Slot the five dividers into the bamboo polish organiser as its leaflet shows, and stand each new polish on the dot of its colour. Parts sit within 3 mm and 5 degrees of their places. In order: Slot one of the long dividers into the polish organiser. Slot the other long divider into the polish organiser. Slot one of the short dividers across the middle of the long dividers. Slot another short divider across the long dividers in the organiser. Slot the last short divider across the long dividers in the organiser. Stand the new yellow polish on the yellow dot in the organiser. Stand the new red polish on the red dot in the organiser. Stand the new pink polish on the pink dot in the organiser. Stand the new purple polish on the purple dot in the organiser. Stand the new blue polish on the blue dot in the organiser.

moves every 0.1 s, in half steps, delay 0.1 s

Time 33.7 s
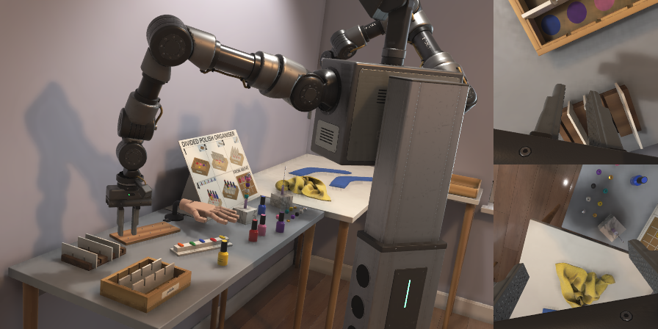C514 R580568733500600500401500490110e633467710 L431636577500600499413500451024e454509564

L462498545500462500500
L463498542500464500500
L465502541500464500500
L465506541501462502500
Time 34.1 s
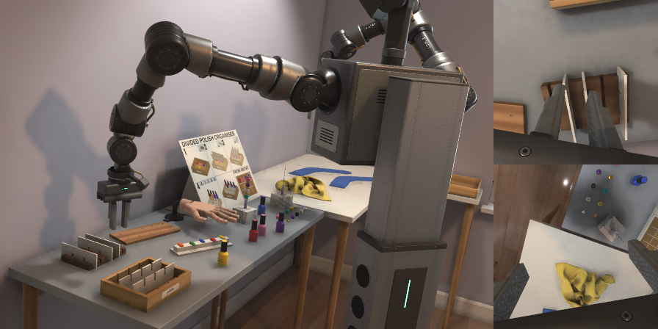C514 R580568733500600500401500490110e633467710 L423636586501600499429500429024e452515565

L467508538501464502500
L473510532500466500500
L480514525500472500500
L488516515498478501500
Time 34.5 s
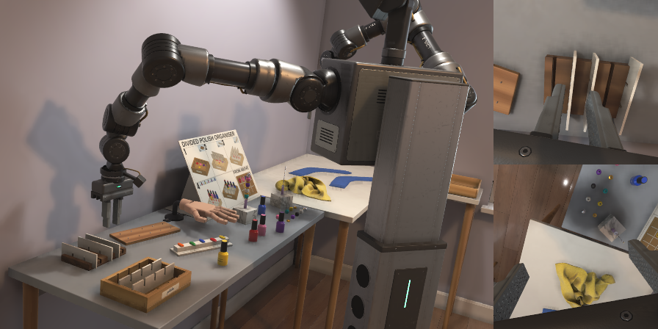C514 R579568733500600500401500490110e633467710 L417639593501600500449500414024e450522567

L493514507498484501500
hold
hold
hold
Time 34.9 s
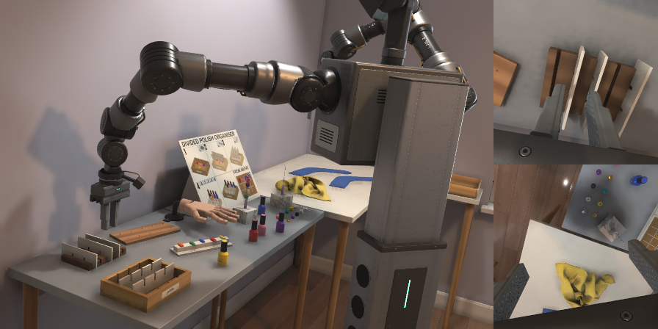C514 R579568733500600500401500490110e633467710 L416640594500600499455499411024e450525567

L492508505
L483520511
L478536514
L477546512
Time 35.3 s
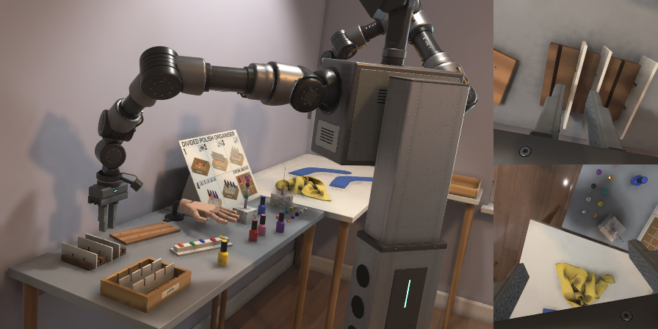C514 R580568734500600500401500490110e633467710 L413646596501600499455500411024e449531569

L485550507501502502500
L495546503
L502536499501500502500
L502526499
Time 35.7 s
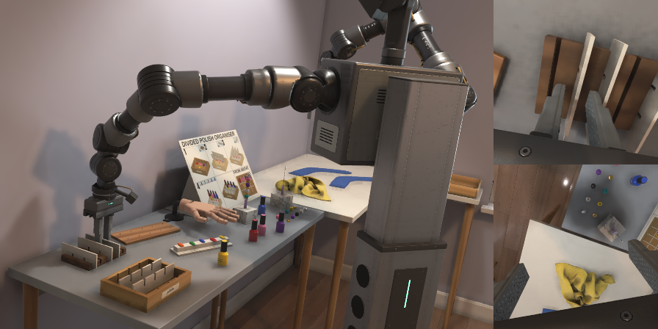C514 R579568733500600500401500490110e633467710 L412654596500600500454500411024e449540571

L500516500
hold
L500500500
hold
